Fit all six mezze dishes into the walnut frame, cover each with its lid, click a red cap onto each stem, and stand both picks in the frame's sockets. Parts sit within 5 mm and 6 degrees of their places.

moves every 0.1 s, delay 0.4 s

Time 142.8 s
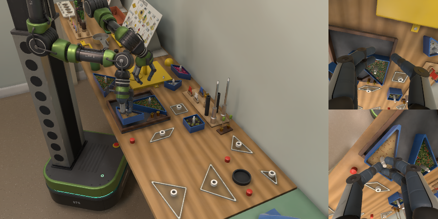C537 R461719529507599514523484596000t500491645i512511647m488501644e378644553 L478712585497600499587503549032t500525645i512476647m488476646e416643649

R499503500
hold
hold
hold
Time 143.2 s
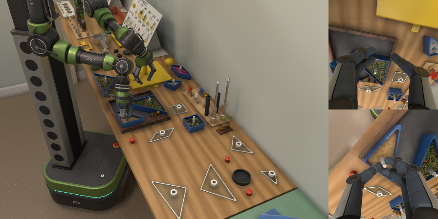C537 R460724528507599515523484596000t500491645i512511647m488501644e378644553 L478712585497600499587503549032t500525645i512476647m488476646e416643649

R499500501t500504498i500492496m500499499 Li500502499
Rt500501500i500499500m500499500 Lt500495499i500505499m500504499
R499500501500499500500t500498500i500502500m500502500 Lt500499500i500501500m500501500
R499497501t500497500i500503500m500503500 Lt500495499i500504499m500504499
R499486501t500496500i500504500m500505500 Lt500499501i500500501m500501501
R498470501499500500500t500492500i500508500m500512502 Lt500497500i500503500m500502500
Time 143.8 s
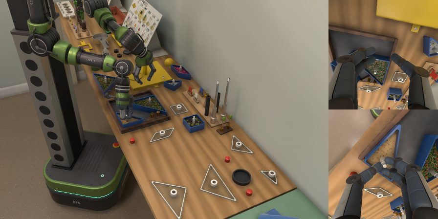C537 R460725528507599514523484596000t500490645i512512647m488501644e379644553 L478712586497600499587503549031t500525645i512477646m488477646e416643649

R493451503498498501500t500488500i500511500m500518502 Lt500502501i500499501m500499501
R488437505497496502500i500508499m500517502 Lt500501500
R481428508496492503500t500493500 Li500499500
R476426510495490503500m500506501 L499499500499499500500
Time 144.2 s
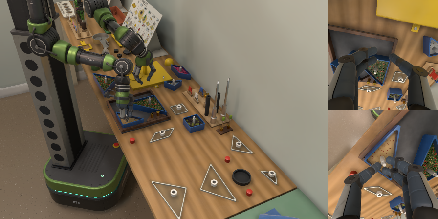C537 R460722528507599514522484596006t500487645i512515647m488504644e378644553 L478712585497600499587503549025t500521645i512479646m488479646e416643649

R474427511494489503500m500503501 L502500492499495501500
R475431511494490503500 L506501482499490502500
R479443509495491503500 L511503468498484502500
R484458506497493502500 L515504458498478503500
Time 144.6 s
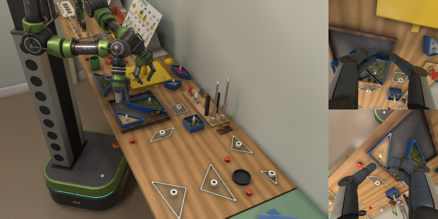C537 R455698530504599510515490598030t500475645i512524646m488522646e370643553 L478712585497600498587503549026t500522645i512479647m488479647e416643649

R490475503 L517507453498476503500
L516508455498476503500
L512511466498482502500
L507511478498487501500
